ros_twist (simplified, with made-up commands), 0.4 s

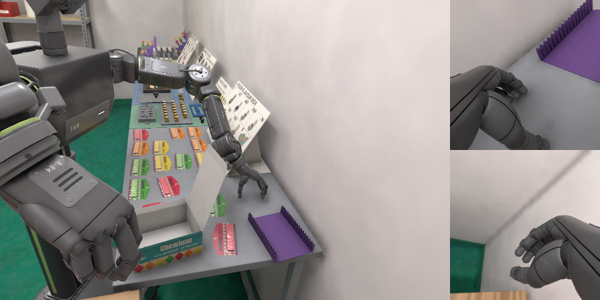R 570 -512 404, 0 0 -100, 100 0 0, 13, tips 13 26 105, 20 52 105, 5 52 105, -8 33 56, -18 32 50. L 630 138 19, 10 -22 -97, -96 -28 -4, 66, tips 12 0 104, 18 -79 105, 4 -79 105, -11 -80 102, -23 -80 90. Base. Camera 721 -669 643, -21 85 -49, 96 27 6

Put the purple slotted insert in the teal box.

right_twist: {linear: {x: 0.000, y: 0.000, z: 0.000}, angular: {x: 0.00, y: 0.00, z: 0.00}}
right_gripper: {position: 0.013}
right_thumb: {thumb_x: 0.000, thumb_y: 0.000, thumb_z: 0.000}
right_index: {index_x: 0.000, index_y: 0.000, index_z: 0.000}
right_middle: {middle_x: 0.000, middle_y: 0.000, middle_z: 0.000}
right_ring: {ring_x: 0.000, ring_y: 0.000, ring_z: 0.000}
right_little: {little_x: 0.000, little_y: 0.000, little_z: 0.000}
left_twist: {linear: {x: 0.044, y: -0.064, z: 0.013}, angular: {x: 0.34, y: 0.07, z: 0.24}}
left_gripper: {position: 0.072}
left_thumb: {thumb_x: 0.000, thumb_y: 0.002, thumb_z: 0.000}
left_index: {index_x: 0.000, index_y: -0.003, index_z: 0.000}
left_middle: {middle_x: 0.000, middle_y: -0.003, middle_z: 0.000}
left_ring: {ring_x: 0.000, ring_y: -0.003, ring_z: 0.000}
left_little: {little_x: 0.000, little_y: 0.000, little_z: 0.000}
cmd_vel: {linear: {x: 0.000, y: 0.000}, angular: {z: 0.000}}
